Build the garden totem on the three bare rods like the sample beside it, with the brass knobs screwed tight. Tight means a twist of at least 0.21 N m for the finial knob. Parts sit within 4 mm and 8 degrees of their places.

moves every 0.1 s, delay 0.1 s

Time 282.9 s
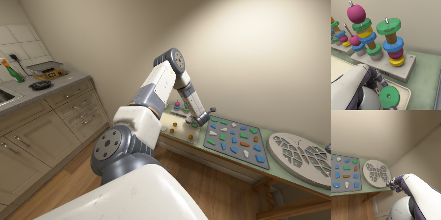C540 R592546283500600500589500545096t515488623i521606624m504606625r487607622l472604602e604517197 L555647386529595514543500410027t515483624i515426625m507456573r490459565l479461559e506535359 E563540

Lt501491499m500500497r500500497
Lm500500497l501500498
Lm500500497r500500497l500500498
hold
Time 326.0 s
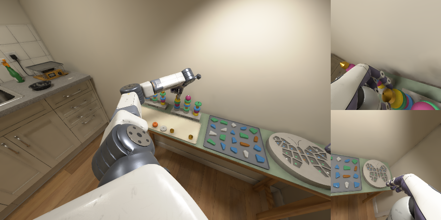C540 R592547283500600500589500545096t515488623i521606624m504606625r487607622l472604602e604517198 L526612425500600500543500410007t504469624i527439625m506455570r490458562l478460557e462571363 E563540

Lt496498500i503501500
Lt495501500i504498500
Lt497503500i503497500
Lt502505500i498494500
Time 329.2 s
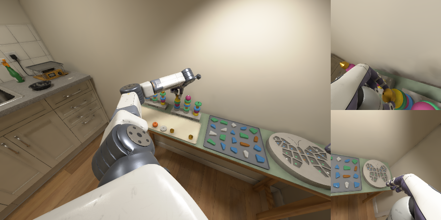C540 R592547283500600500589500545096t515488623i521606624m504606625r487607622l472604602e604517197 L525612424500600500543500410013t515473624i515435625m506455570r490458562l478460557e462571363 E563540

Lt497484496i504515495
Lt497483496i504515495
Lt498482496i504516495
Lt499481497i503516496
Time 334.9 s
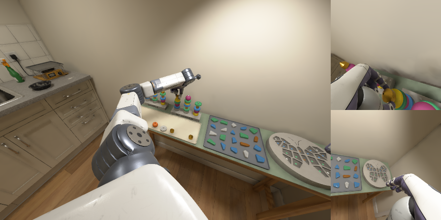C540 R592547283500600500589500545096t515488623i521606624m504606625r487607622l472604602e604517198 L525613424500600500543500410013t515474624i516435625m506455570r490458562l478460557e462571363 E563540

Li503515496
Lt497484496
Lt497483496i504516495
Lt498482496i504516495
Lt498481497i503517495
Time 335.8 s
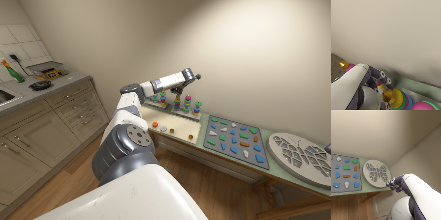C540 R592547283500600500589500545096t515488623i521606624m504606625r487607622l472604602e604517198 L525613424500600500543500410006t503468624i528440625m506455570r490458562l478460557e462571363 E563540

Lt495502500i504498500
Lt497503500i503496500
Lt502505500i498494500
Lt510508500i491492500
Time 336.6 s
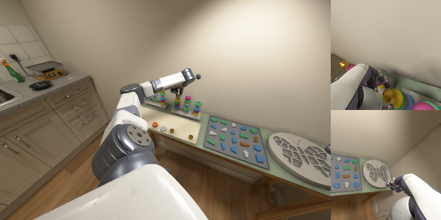C540 R592547283500600500589500545096t515488623i521606624m504606625r487607622l472604602e604517198 L525613425500600500543500410019t512477624i518430626m506455570r490458562l478460557e462571363 E563540

Lt502484496i501516496
Lt498484496i502515496
hold
Lt498484496i504515496
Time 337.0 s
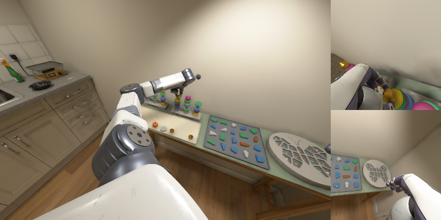C540 R592547283500600500589500545096t515488623i521606624m504606625r487607622l472604602e604517198 L525613424500600500543500410013t514473624i515435625m506455570r490458562l478460557e462571363 E563540

Lt498484497
Lt497483497i504516496
Lt498482496i503516495
Lt499481496i503516495
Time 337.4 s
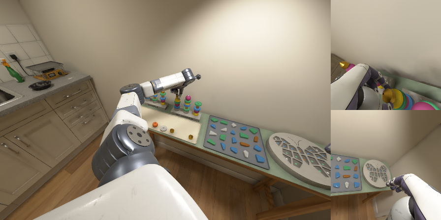C540 R592547283500600500589500545096t515488623i521606624m504606625r487607622l472604602e604517198 L525613425500600500543500410012t509473624i520436625m506455570r490458562l478460557e462571363 E563540

Lt501481497i501517495
Lt503481497
Lt496497500i503502500
Lt495500500i504499500
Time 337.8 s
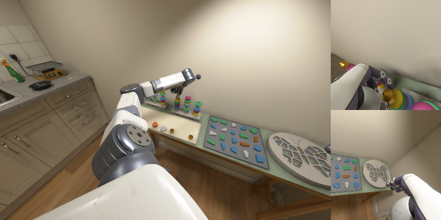C540 R592547283500600500589500545096t515488623i521606624m504606625r487607622l472604602e604517198 L525613424500600500543500410005t502468624i528440625m506455570r490458562l478460557e462571363 E563540

Lt495502500i504498500
Lt500504500i501496500
Lt507507500i494493500
Lt514508500i487492500
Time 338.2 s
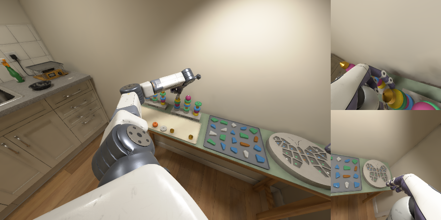C540 R592547283500600500589500545096t515488623i521606624m504606625r487607622l472604602e604517197 L525613425500600500543500410008t497470624i532438625m506455570r490458562l478460557e462571363 E563540

Lt515506500i485494500
Lt511501499i490500499
Lt505492498i496509498
Lt502485497i500515497
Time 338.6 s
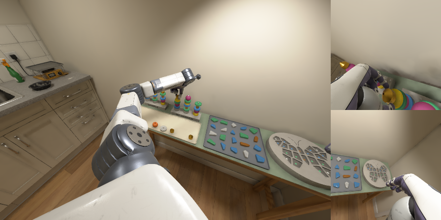C540 R592547283500600500589500545096t515488623i521606624m504606625r487607622l472604602e604517198 L525613425500600500543500410019t514477624i516431625m506455570r490458562l478460557e462571363 E563540

Lt502483497i502516497
Lt498485497
Li503515496
Lt497484496i504515495
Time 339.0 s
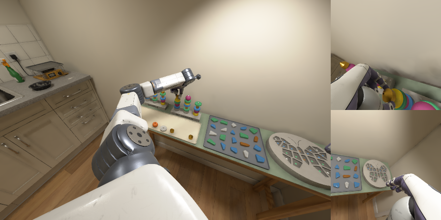C540 R592547283500600500589500545096t515488623i521606624m504606625r487607622l472604602e604517198 L525613425500600500543500410013t515473624i516435626m506455570r490458562l478460557e462571363 E563540

Lt497483496i505516495
Lt497482496i504516495
Lt499481497i503516495
Lt501481497i501516495
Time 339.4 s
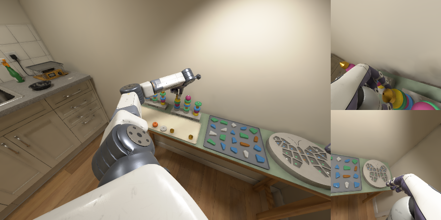C540 R592547283500600500589500545096t515488623i521606624m504606625r487607622l472604602e604517198 L525613425500600500543500410011t508472624i522437625m506455570r490458562l478460557e462571363 E563540

Lt502481497i499517495
hold
Lt496499500i503500500
Lt495502500i504497500
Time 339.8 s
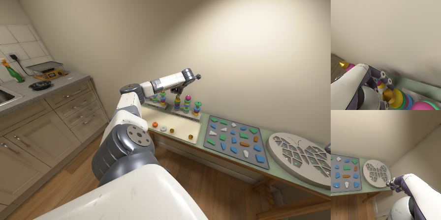C540 R592547283500600500589500545096t515488623i521606624m504606625r487607622l472604602e604517198 L525613424500600500543500410004t501467624i529441625m506455570r490458562l478460557e462571363 E563540

Lt498504500i503496500
Lt504506500i497494500
Lt511508500i489492500
Lt515507500i485493500
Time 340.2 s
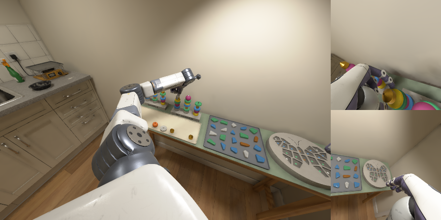C540 R592547283500600500589500545096t515488623i521606624m504606625r487607622l472604602e604517198 L525613425500600500543500410009t499471624i531437625m506455570r490458562l478460557e463571363 E563540

Lt513503500i488497500
Lt508496499i494505499
Lt503488498i499513498
Lt502483496i502517496
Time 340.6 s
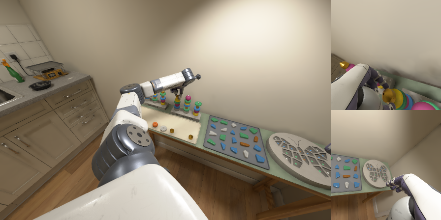C540 R592547283500600500589500545096t515488623i521606624m504606625r487607622l472604602e604517198 L525613425500600500543500410017t515476624i516432625m506455570r490458562l478460557e462571363 E563540

Lt498484496i502515496
Li503515496
Lt497484496
Lt497483496i504515495
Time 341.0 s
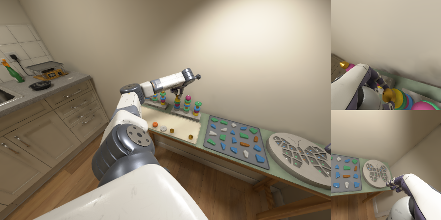C540 R592547283500600500589500545096t515488623i521606624m504606625r487607622l472604602e604517198 L525613425500600500543500410013t513473624i516435625m506455570r490458562l478460557e462571363 E563540

Lt498482496i504516495
Lt499482497i504516495
Lt500481497i502517495
Lt502481498i500517496
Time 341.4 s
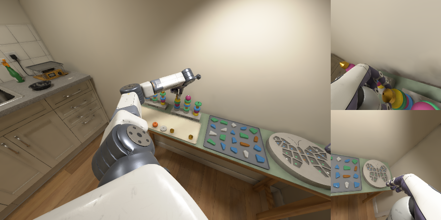C540 R592547283500600500589500545096t515488623i521606624m504606625r487607622l472604602e604517198 L525613424500600500543500410010t505471624i523437625m506455570r490458562l478460557e462571363 E563540

hold
Lt498499500i504502500
Lt497502500i505499499
Lt497503500i504498499
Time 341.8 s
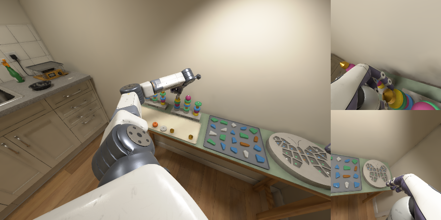C540 R592547283500600500589500545096t515488623i521606624m504606625r487607622l472604602e604517198 L525612425500600500543500410004t500466624i528440626m506455570r490458562l478460557e462571363 E563540

Lt501505500i499495500
Lt508508500i492492500
Lt514508500i486492500
Lt515506500i486495500
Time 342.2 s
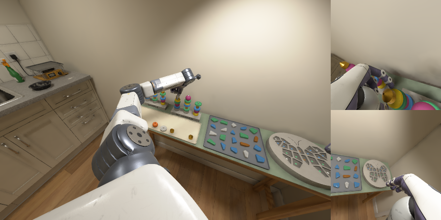C540 R592547283500600500589500545096t515488623i521606624m504606625r487607622l472604602e604517198 L525613425500600500543500410012t500472624i529435625m506455570r490458562l478460557e462571363 E563540

Lt510499500i492502500
Lt505490498i497510498
Lt502484497i501516497
Lt498484496i502516496
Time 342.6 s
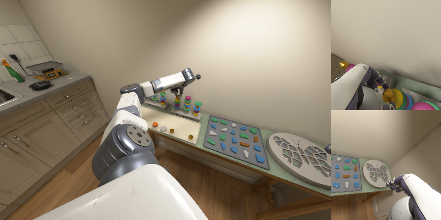C540 R592547283500600500589500545096t515488623i521606624m504606625r487607622l472604602e604517198 L525613424500600500543500410015t515475624i516434625m506455570r490458562l478460557e462571363 E563540

hold
Lt497485496i503515495
Lt497484496i504515495
Lt497483496i504515495
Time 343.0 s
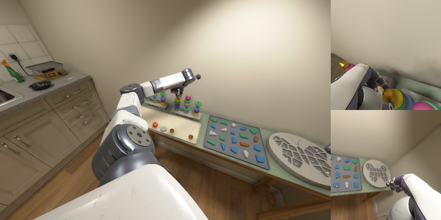C540 R592547283500600500589500545096t515488623i521606624m504606625r487607622l472604602e604517197 L525613425500600500543500410013t513473624i516435625m506455570r490458562l478460557e462571363 E563540

Lt498482497i504516496
Lt499481497i503516496
Lt500481497i502517495
Lt502481497
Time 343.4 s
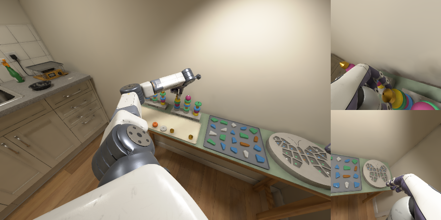C540 R592547283500600500589500545096t515488623i521606624m504606625r487607622l472604602e604517198 L525613425500600500543500410010t506471624i524437626m506455570r490458562l478460557e462571363 E563540

Lt496496500i503503500
Lt496499500i504500500
Lt495501500i504498500
Lt499503500i501496500
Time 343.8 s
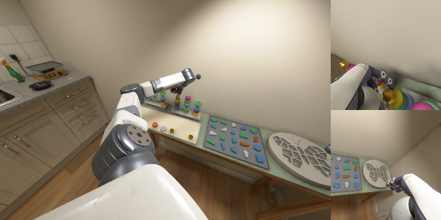C540 R592547283500600500589500545096t515488623i521606624m504606625r487607622l472604602e603517198 L525612425500600500543500410005t499468624i530440626m506455570r490458562l478460557e462571363 E563540

Lt505507500i495493500
Lt513508500i488492500
Lt515507500i485494500
Lt512502499i489499499
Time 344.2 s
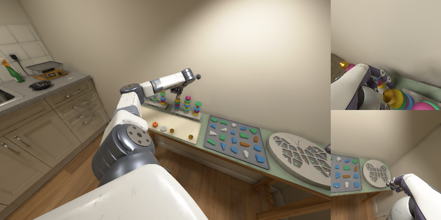C540 R592547283500600500589500545096t515488623i521606624m504606625r487607622l472604602e604517198 L525613425500600500543500410014t504474625i526433626m506455570r490458562l478460557e462571363 E563540

Lt506494498i495507498
Lt503486497i500514497
Lt502483497i502516497
Lt498485497i502515497
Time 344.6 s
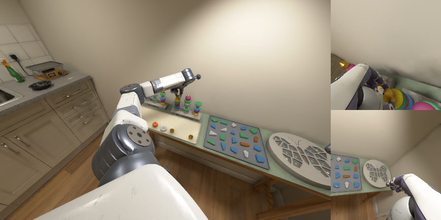C540 R592547283500600500589500545096t515488623i521606624m504606625r487607622l472604602e604517198 L525613424500600500543500410014t515474624i515435625m506455570r490458562l478460557e462571363 E563540

Lt498485496i503515496
Lt497484496i504515495
Lt497483496i504516495
Lt498482496i504516495
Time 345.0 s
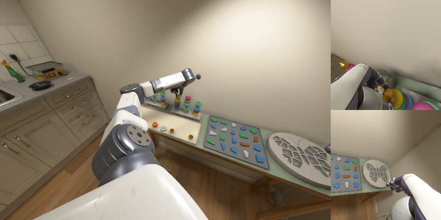C540 R592547283500600500589500545096t515488623i521606624m504606625r487607622l472604602e604517198 L525613425500600500543500410013t512473624i518436625m506455570r490458562l478460557e462571363 E563540

Lt499481496i503516495
Lt500481497i501516495
Lt502481497i499516495
Li498516495
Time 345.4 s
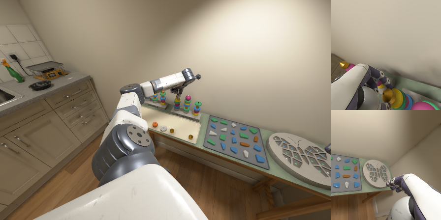C540 R592547283500600500589500545096t515488623i521606624m504606625r487607622l472604602e604517198 L525613424500600500543500410008t504470624i526438625m506455570r490458562l478460557e462571363 E563540

Lt497498500i504501500
Lt495502500i504498500
Lt497503500i503496500
Lt502506500i498494500
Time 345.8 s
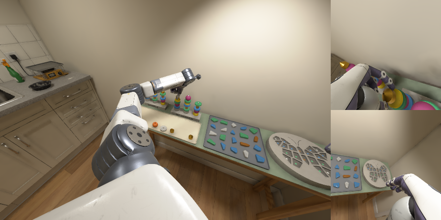C540 R592547283500600500589500545096t515488623i521606624m504606625r487607622l472604602e604517198 L525613425500600500543500410005t499468624i531440625m506455570r490458562l478460557e462571363 E563540

Lt510508500i491492500
Lt515508500i485493500
Lt514504500i487497500
Lt508497499i492504499
